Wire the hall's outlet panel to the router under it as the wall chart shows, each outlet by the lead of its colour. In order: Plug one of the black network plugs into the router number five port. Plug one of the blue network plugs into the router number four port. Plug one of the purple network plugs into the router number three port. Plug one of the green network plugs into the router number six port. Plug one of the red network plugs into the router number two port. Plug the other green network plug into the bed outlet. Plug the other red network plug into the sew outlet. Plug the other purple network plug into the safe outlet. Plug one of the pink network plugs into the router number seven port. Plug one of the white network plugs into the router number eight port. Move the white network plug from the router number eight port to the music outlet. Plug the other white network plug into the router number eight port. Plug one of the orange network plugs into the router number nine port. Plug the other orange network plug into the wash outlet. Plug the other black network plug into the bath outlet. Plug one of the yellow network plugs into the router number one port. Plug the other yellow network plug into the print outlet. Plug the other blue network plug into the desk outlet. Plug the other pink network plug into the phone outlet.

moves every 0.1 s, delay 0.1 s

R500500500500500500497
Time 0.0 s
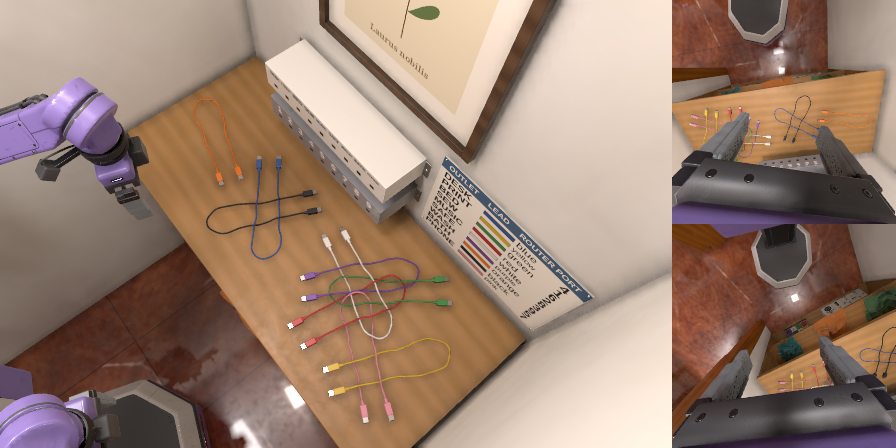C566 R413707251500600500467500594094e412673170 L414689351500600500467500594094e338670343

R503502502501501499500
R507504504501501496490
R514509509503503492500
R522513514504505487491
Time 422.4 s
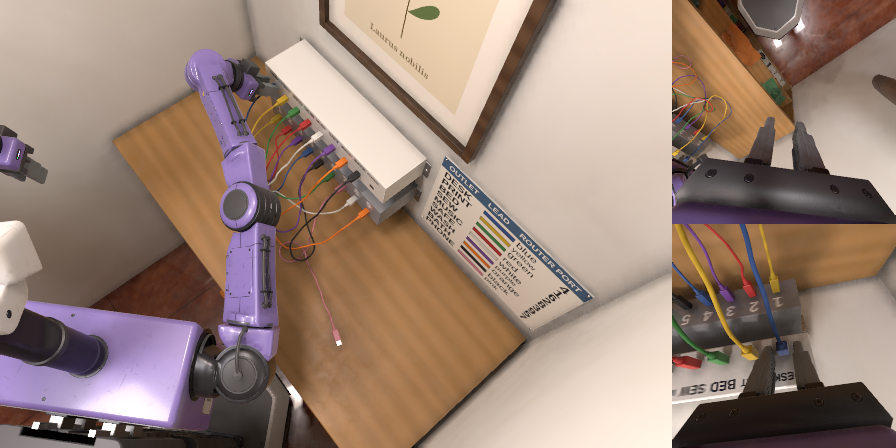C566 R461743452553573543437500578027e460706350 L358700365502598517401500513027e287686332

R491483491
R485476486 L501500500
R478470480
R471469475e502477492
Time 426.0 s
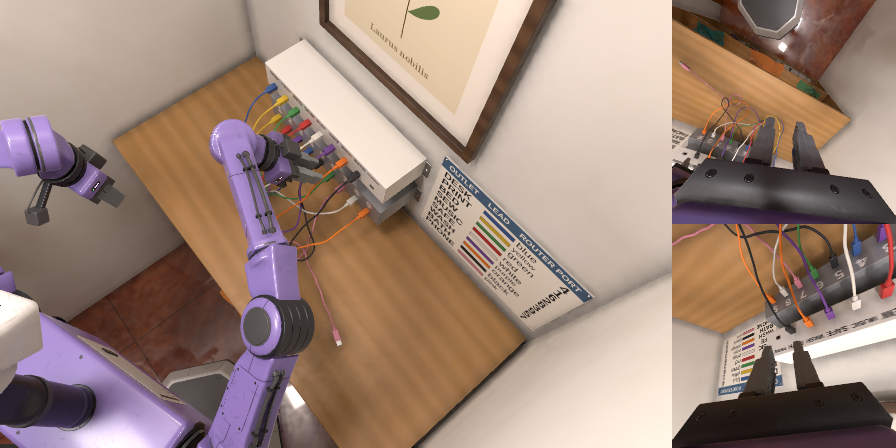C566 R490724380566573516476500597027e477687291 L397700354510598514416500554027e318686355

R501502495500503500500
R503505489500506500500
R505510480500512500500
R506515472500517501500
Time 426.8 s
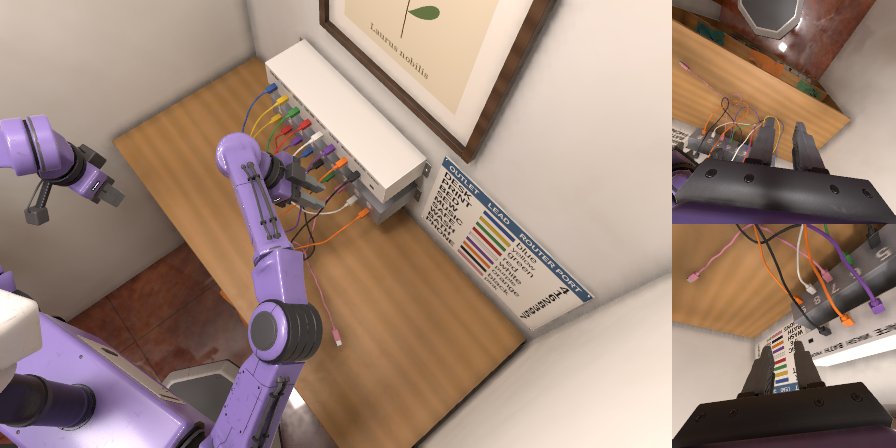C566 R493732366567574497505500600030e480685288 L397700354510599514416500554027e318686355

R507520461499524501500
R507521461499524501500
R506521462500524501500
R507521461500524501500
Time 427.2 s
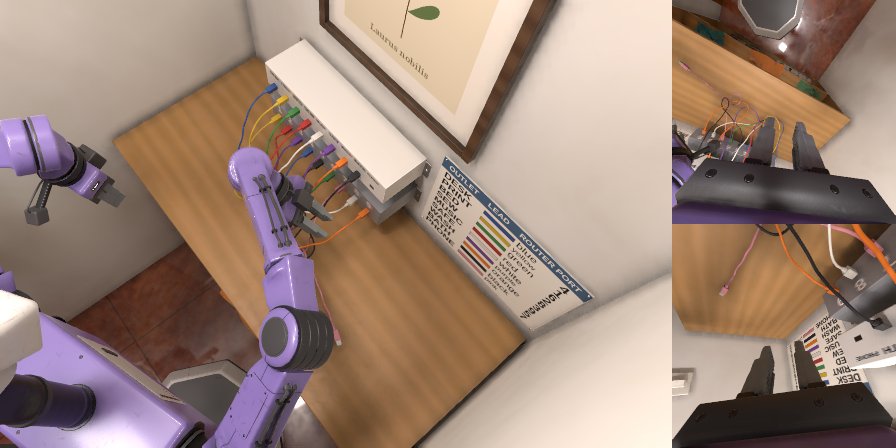C566 R496739352563574478533500594030e485685286 L397700354510599514416500554027e318686355

R506521461500523501500
R506521461500523501500
R506521462500523501500
R506520462500524501503
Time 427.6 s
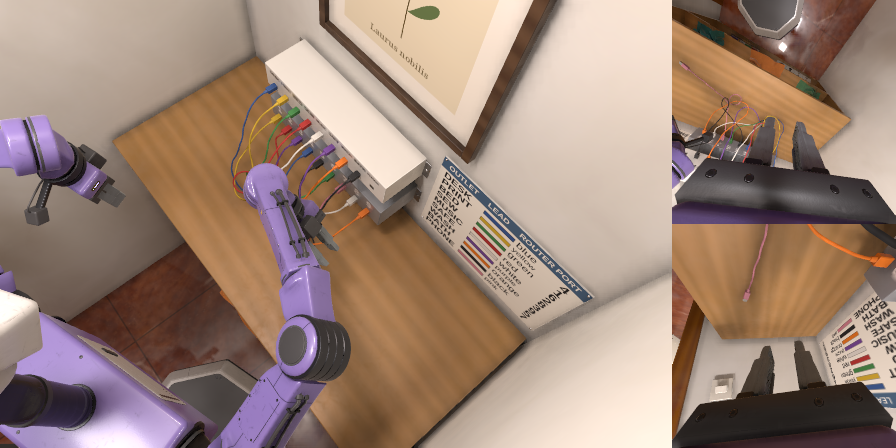C566 R498746339554575462558500581030e491686282 L397700354510598514416500554027e318686355

R505520462500524501500
R505521462500524501500
R505521463500523501500
R505521464500523501500
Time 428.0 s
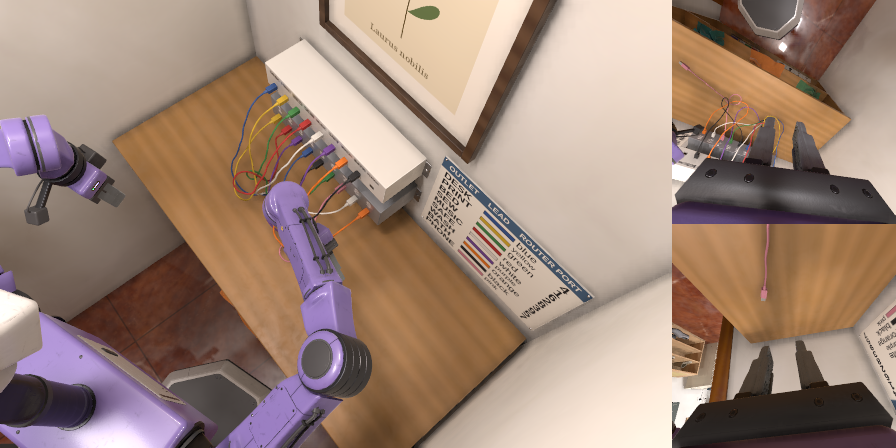C566 R499754325540576449579500561033e499689277 L397700354510598514416500554027e318686356

R504522466500522500500
R504524468500520500500
R503529475500516500500
R502535484500511500500
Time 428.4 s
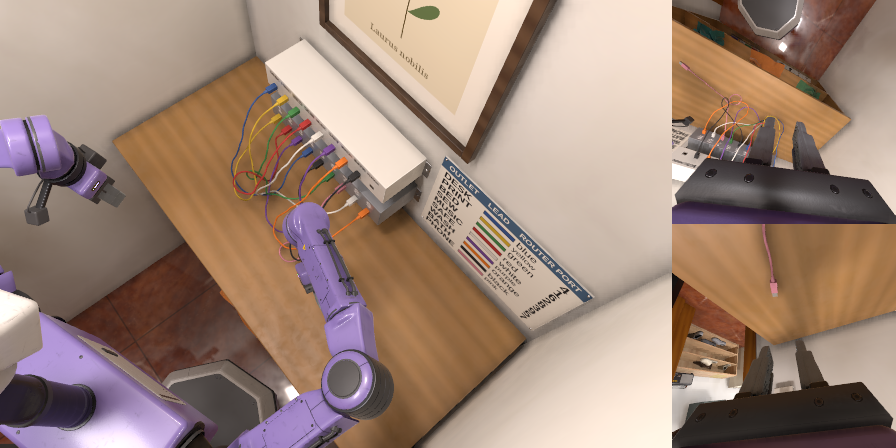C566 R501762313525576440592500539033e508695270 L397700354510598514416500554027e318686356

R501542492
R500546497
R500547499
R500544500
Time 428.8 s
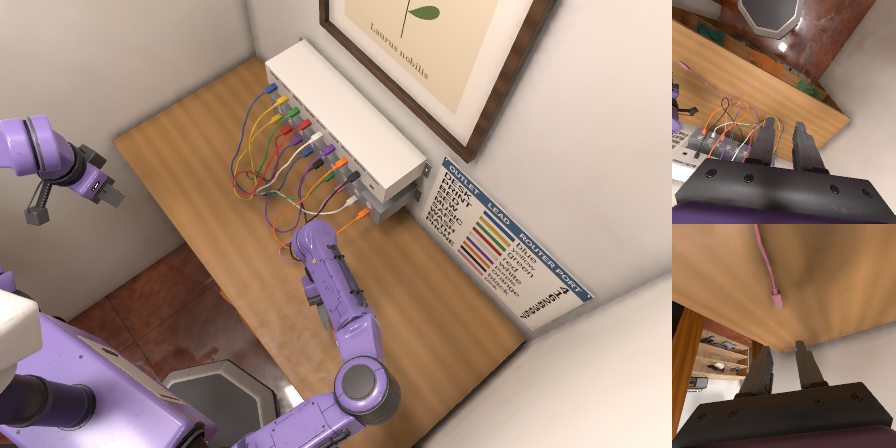C566 R501777310521576438595500532033e513705268 L397700354510598514416500554027e318686355

R500535500501500501500
R500524500
R500513500
R500506500
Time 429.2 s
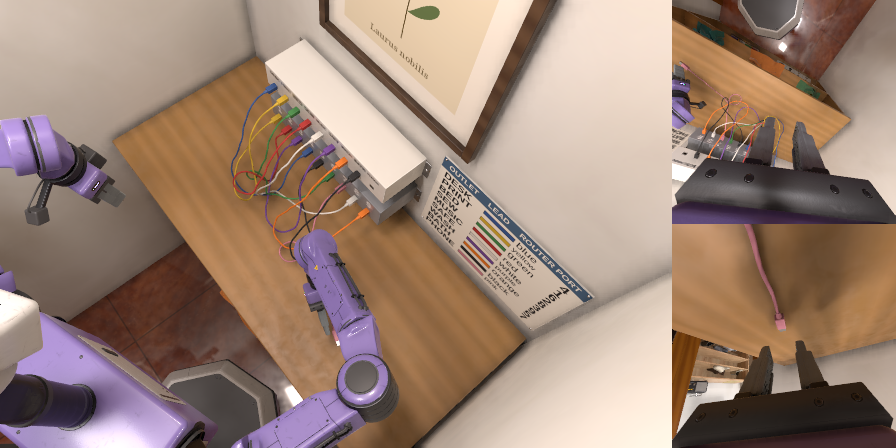C566 R501788310520576439595500532033e513714270 L397700354510598514416500554027e318686355

hold
hold
hold
R500504500
R500509499
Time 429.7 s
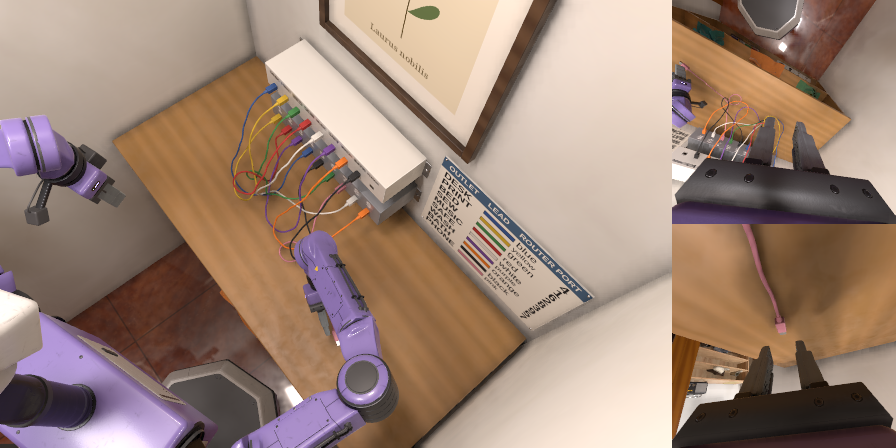C566 R501789310520577439595500532033e514715270 L397700354510598514416500554027e318686355

R500517499
R500522498500500499500
R501523499
R500521499
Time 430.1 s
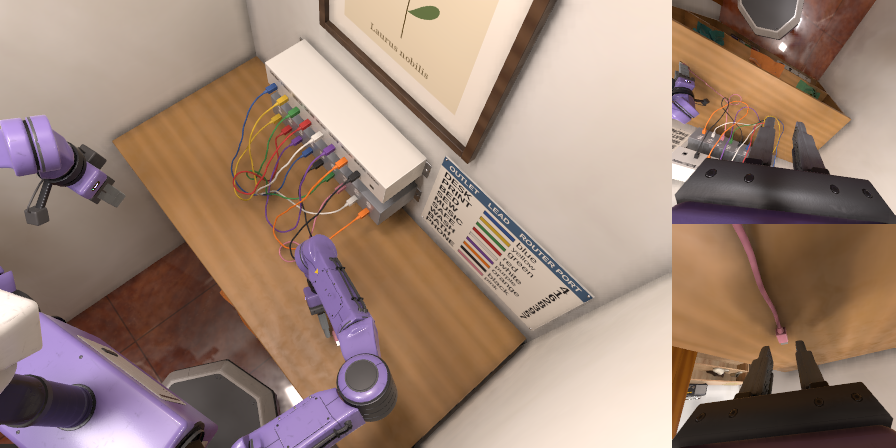C566 R501795310521576439595500532033e513718271 L397700354510598514416500554027e318686355

R500515500
R500509500
R500504500
hold
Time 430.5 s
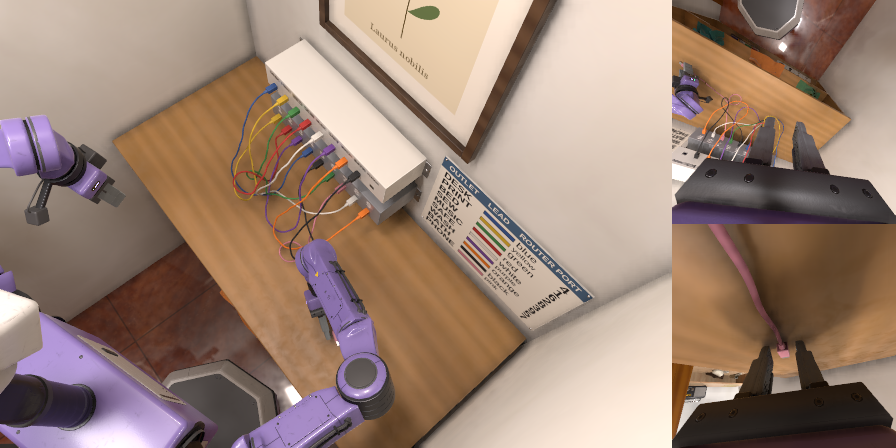C566 R501800310521576439595500532033e513722272 L397700354510598514416500554027e318686355

hold
hold
R500500500500501500467
hold
hold
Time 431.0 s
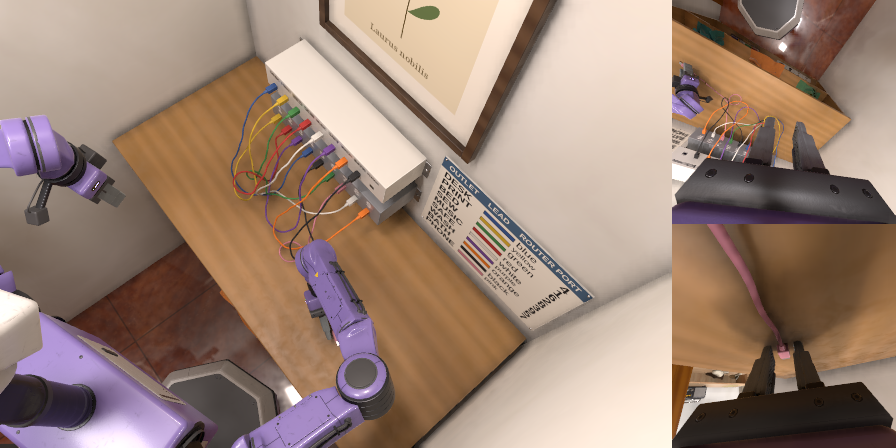C566 R501801310521576439595500532014e513722272 L397700354510598514416500554027e318686355

hold
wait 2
R500496500
R500492500
R500482500500499500500
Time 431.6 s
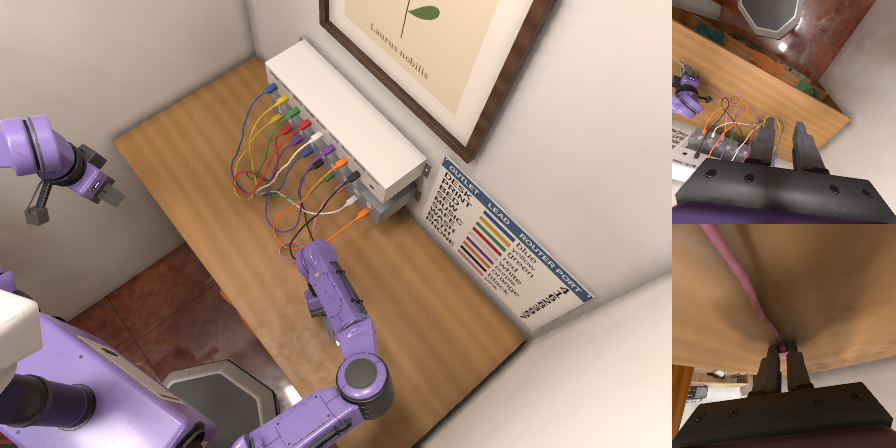C566 R501801310521576439595500531014e513722272 L397700354510598514416500554027e318686355

R499472500500497500500
R498462502500493500500
R496456503500488500500
R495454505499483500500
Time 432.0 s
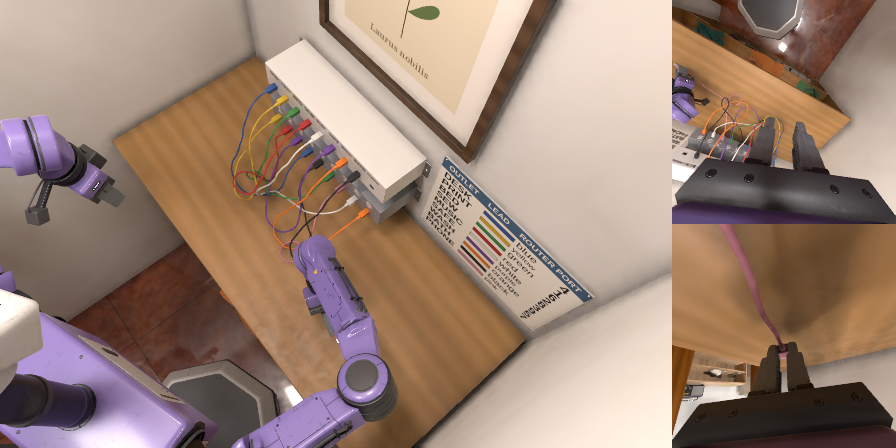C566 R501792310523577440594499535014e513716271 L397700354510599514416500554027e318686355

R494453506499479500500
R493456508499478500500
R494459510500477500500
R495465514500477500500
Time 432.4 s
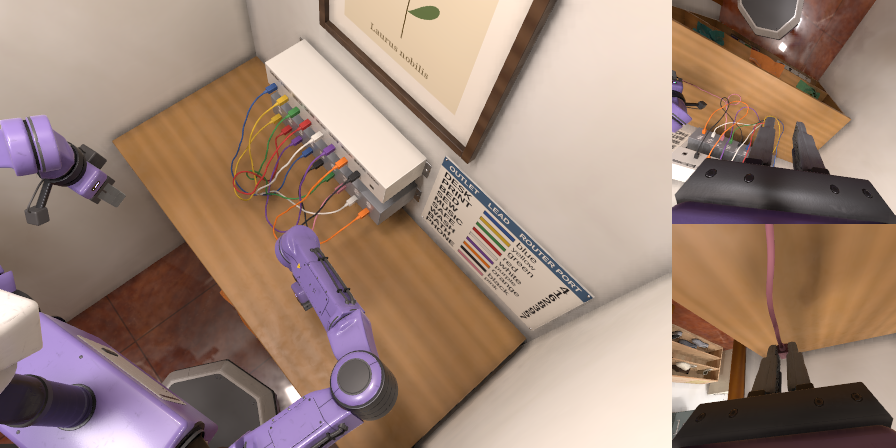C566 R499776312536577447583500556014e511703270 L397700354510599514416500554027e318686355

R496470517500477500500
R496475520500477500500
R496478521500477500500
R496479522500477500500
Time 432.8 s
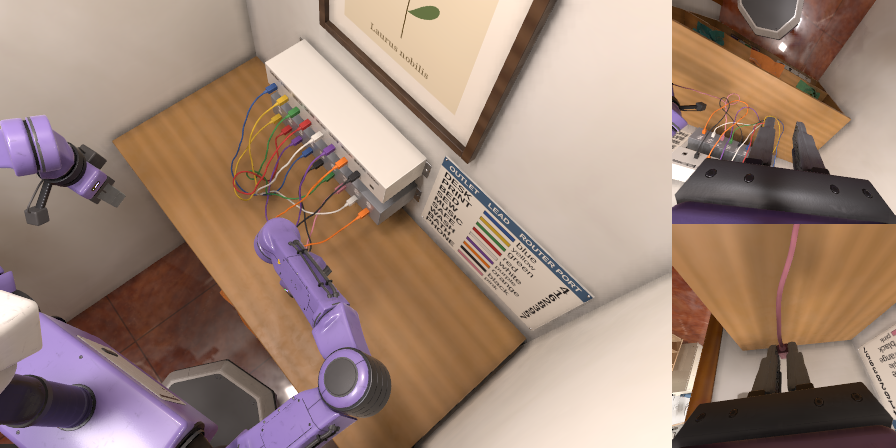C566 R497764318549577459564500577014e506693271 L397700354510599514416500554027e318686355

R496479522500476499500
R495479522500476500500
R495479522500477500500
R495479522500477500500e497492496
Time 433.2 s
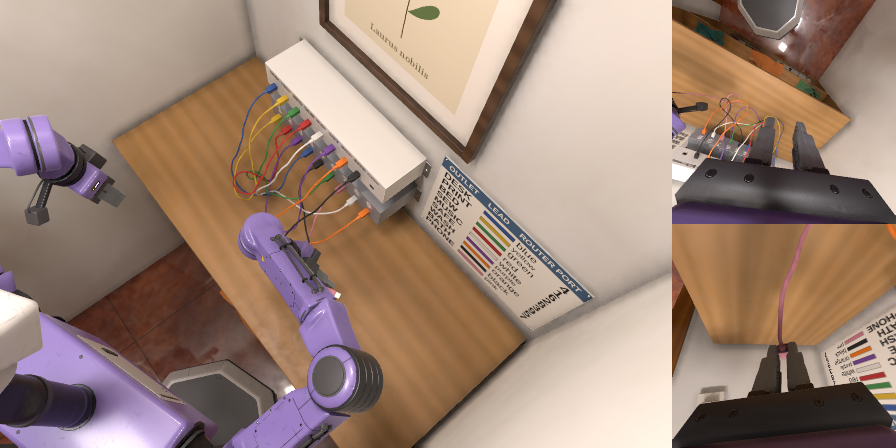C566 R496757326559576475539500592014e503687271 L397700354510599514416500554027e318686355

R495480522500477500500
R497481524500476500500
R499482525500477500500
R503483529501477500500
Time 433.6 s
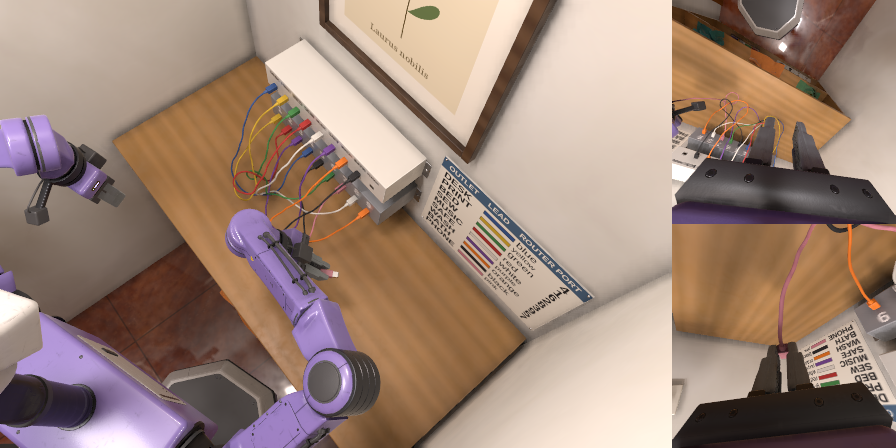C566 R495750334564577492512500599014e502685269 L397700354510599514416500554027e318686355

R506484531501477500500
R508486533501476500500
R509487534500476500500
R509487534500476500500
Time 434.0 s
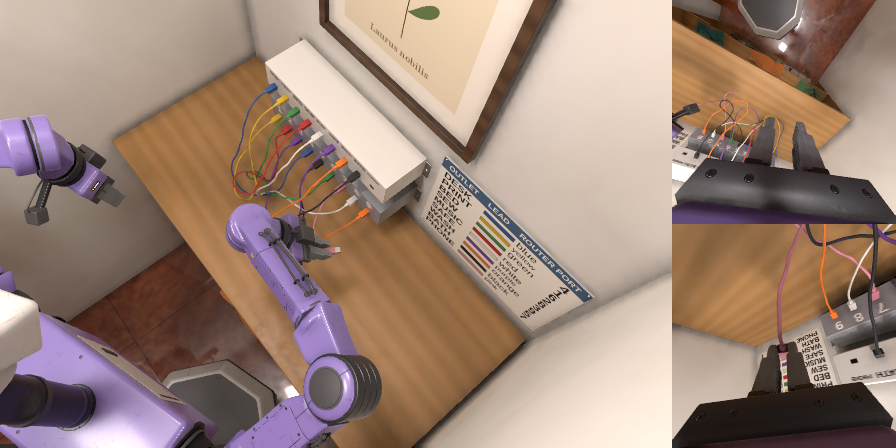C566 R496744345563577511483500599014e502684268 L397700354510598514416500554027e318686355

R510487535500477500500
R511488536501477500500
R514490538501478500500
R520496539501481500500
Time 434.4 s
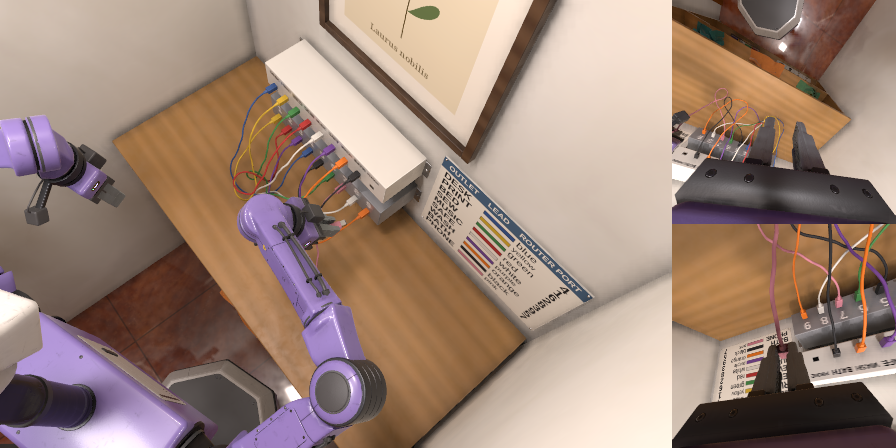C566 R500740357558577528456500590014e504686267 L397700354510598514416500554027e318686355

R525503539501485500500
R527511535501490500500
R525515528e503520512
R519514518500498500500
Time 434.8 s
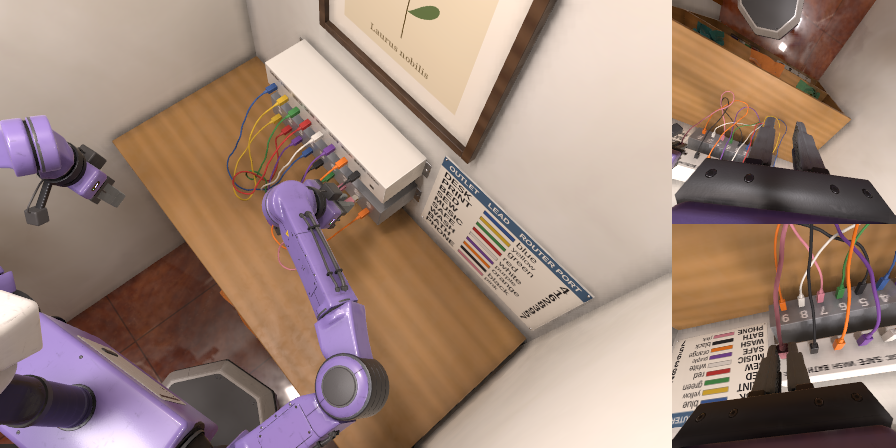C566 R508740370551577539439500579014e506691269 L397700354510598514416500554027e318686355

R513509510
R507505505
hold
hold
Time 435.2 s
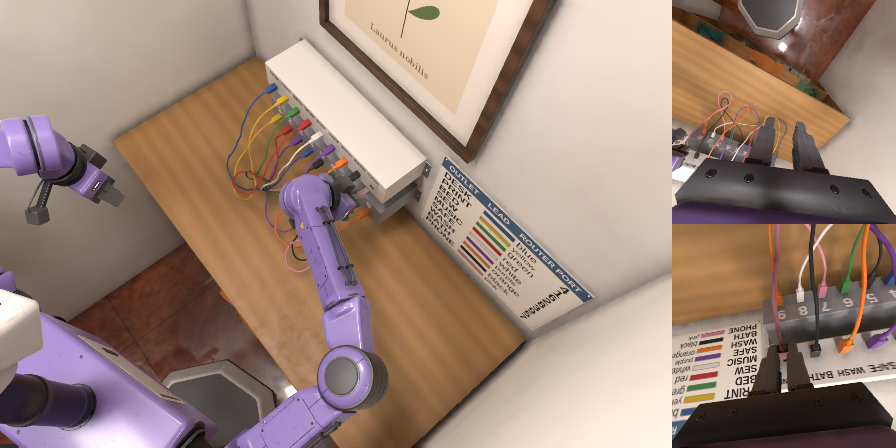C566 R513743376550577540437500578014e506695272 L397700354510598514416500554027e318686355

hold
hold
hold
hold
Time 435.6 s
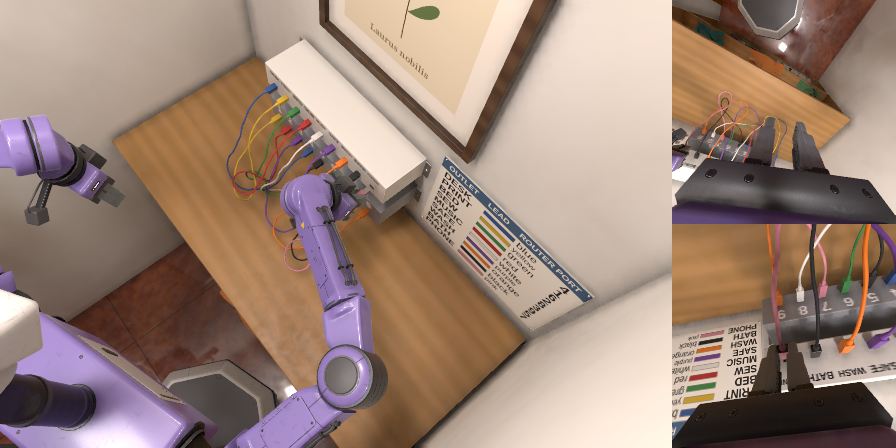C566 R514744376550577540437500578014e506695272 L397700354510598514416500554027e318686355

hold
hold
hold
R502500502
R505500503
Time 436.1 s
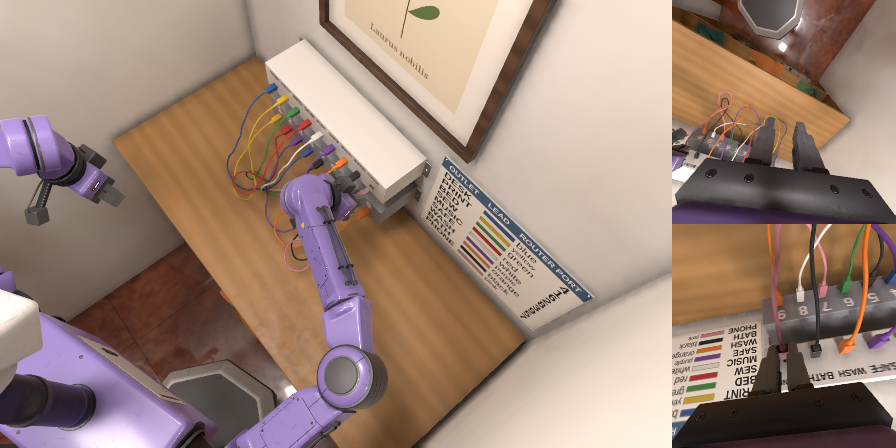C566 R514744376550577540438500578014e506695272 L397700354510598514416500554027e318686355

R508501506
R510501507501500499500
R510501509
R511500509
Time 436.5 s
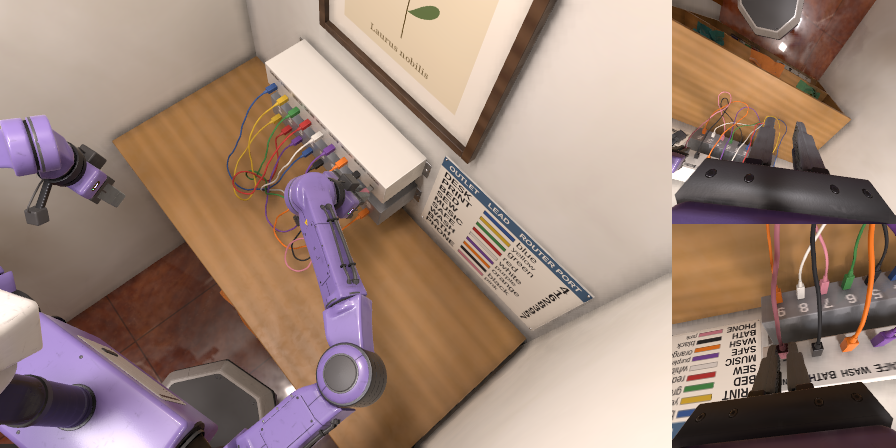C566 R516744377550577540438500578014e506696273 L397700354510598514416500554027e318686355

R513500510501500499500
R514501510502500498500
R514501510
R511501508
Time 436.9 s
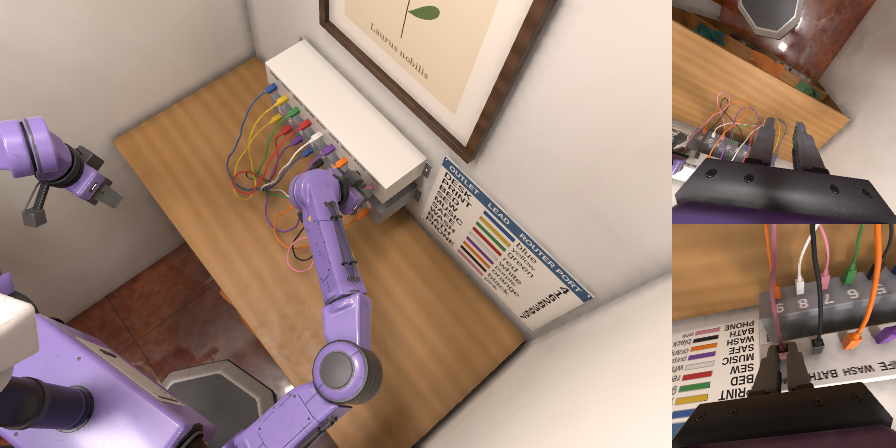C566 R518744379550576540438500578014e505697275 L396700353510598515416500554027e318686355

R509501506
R505500503501500499500
R501500500
R498500497500500500500
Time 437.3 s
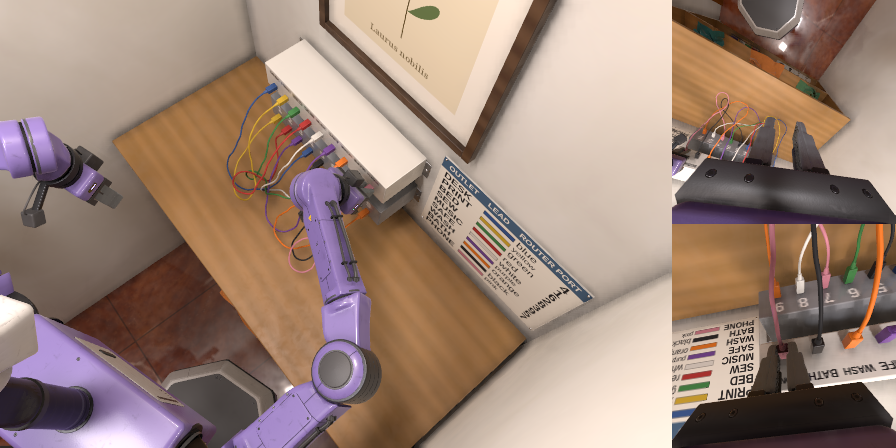C566 R518744379550576540437500578014e505697275 L396700353510598515416500554027e318686355

hold
R498500497
hold
hold
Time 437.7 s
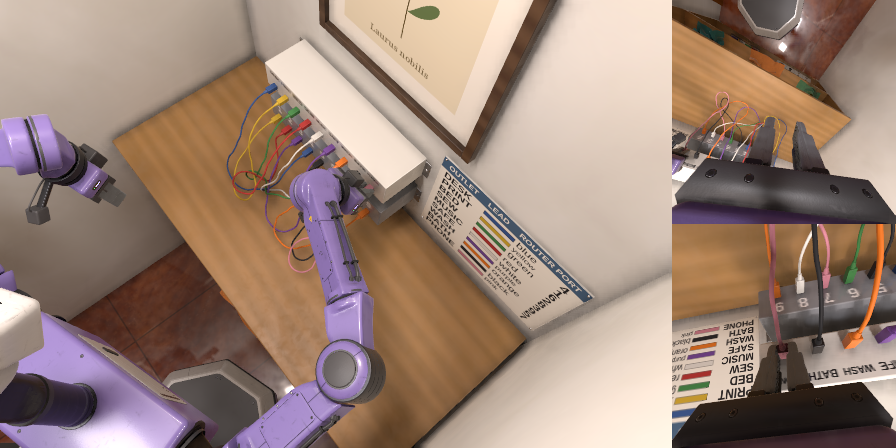C566 R518744379551576541437500578014e505697274 L397700354510599514416500554027e318686356

hold
R498500498499500501509
hold
R498500498499500501512
hold
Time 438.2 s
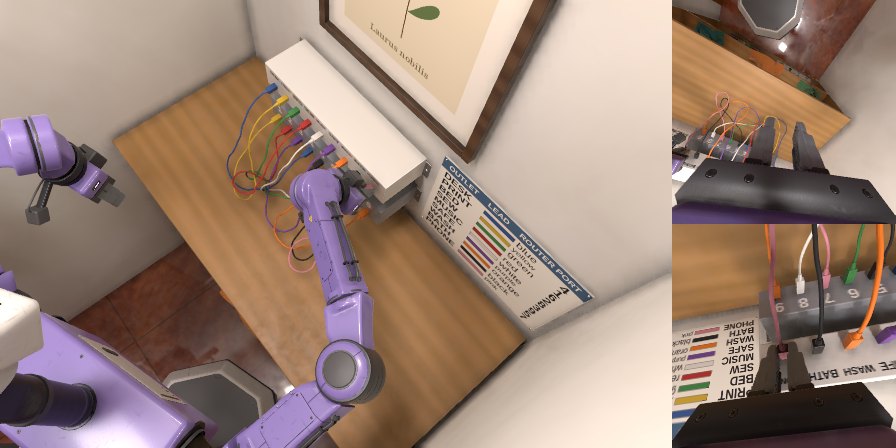C566 R518744379550576541437500578014e505697274 L397700354510599514416500554027e318686355

R499499499500500500500
hold
R499498499
R498495498
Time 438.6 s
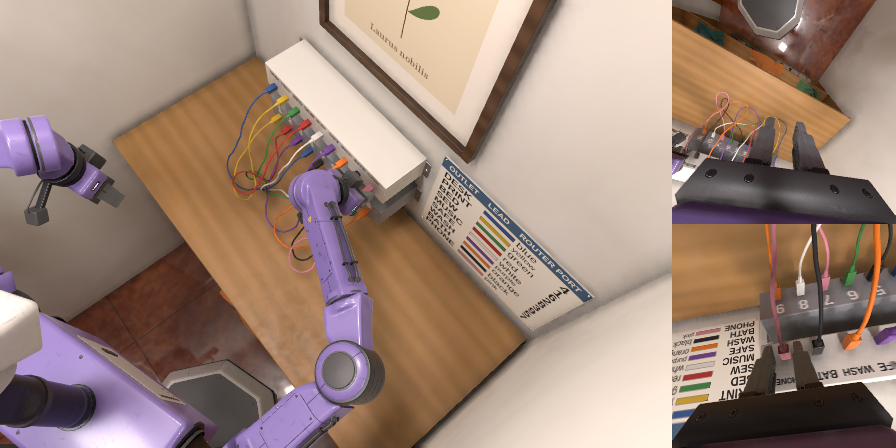C566 R517744379550577540437500578026e505697274 L397700354510598514416500554027e318686355

R494489495
R489481490
R482475485
R476470480
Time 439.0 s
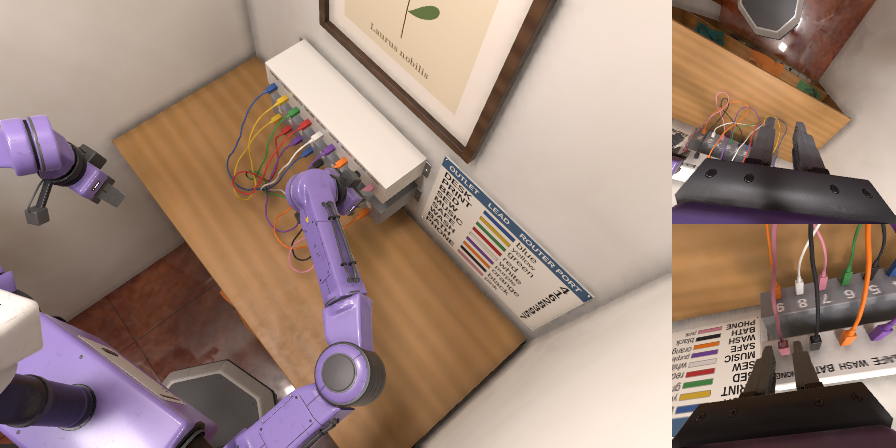C566 R516741377550577540437500578026e505695273 L397700354510599514416500554027e318686355

R470471475499500501506
R465475471e500483484
R462481468499500502512
R460487467498500502500
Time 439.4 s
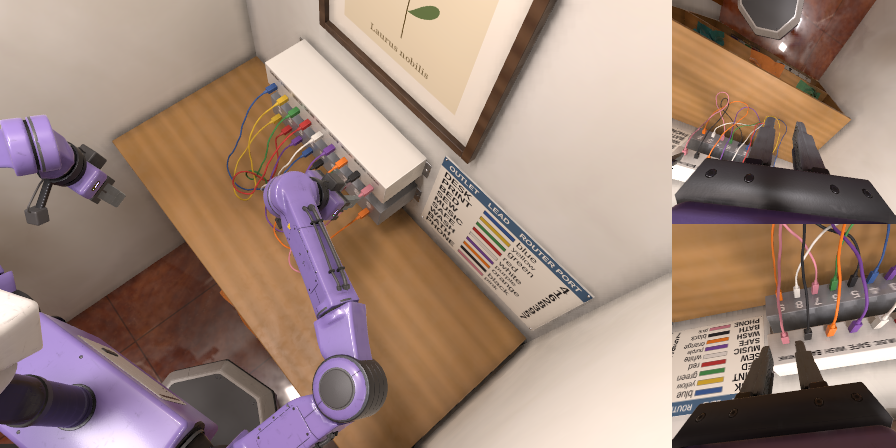C566 R506731369549577540437500578032e505688267 L397700354510599514416500554027e318686355

R459491465497501503500
R458493463496501504500
R459495463495500505500
R461497463495500506500
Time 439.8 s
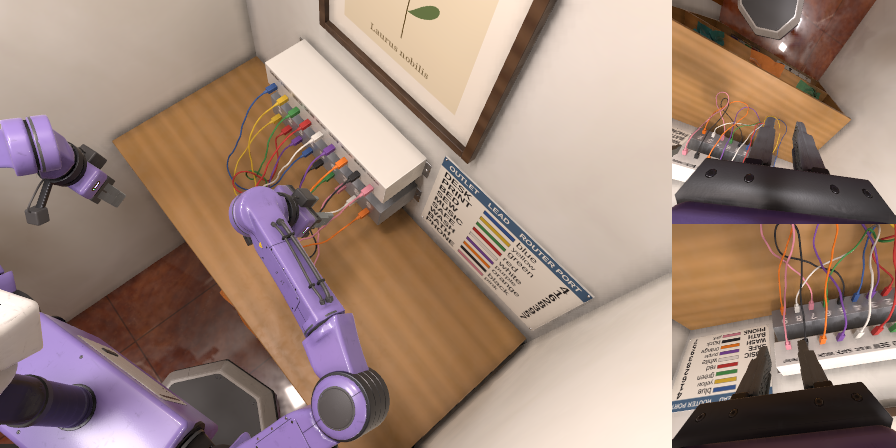C566 R491726357547579538437499578038e505683262 L397700354510599514416500554027e318686355

R467498468495500505500
R475499475496500504500
R484500485497500503500
R491500493
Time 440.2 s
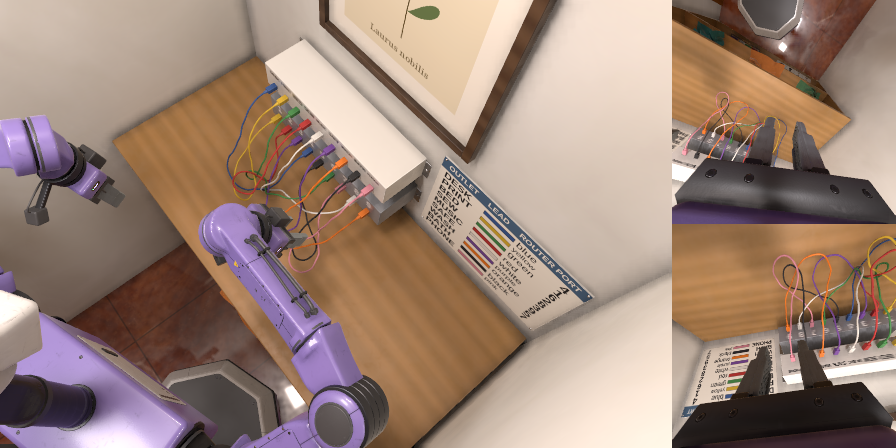C566 R479725346542584535437500578038e504679258 L397700354510599514416500554027e318686355

hold
R499500499
hold
hold
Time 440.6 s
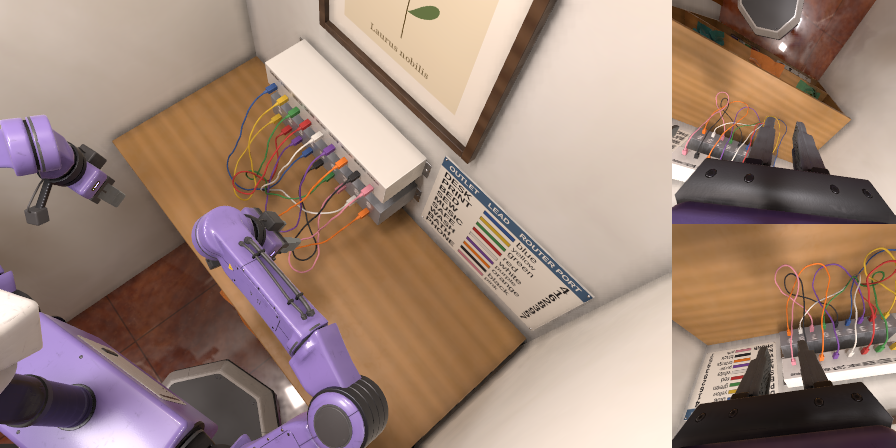C566 R477725344541585533437500578038e504679258 L397700354510599514416500554027e318686355

hold
hold
hold
hold
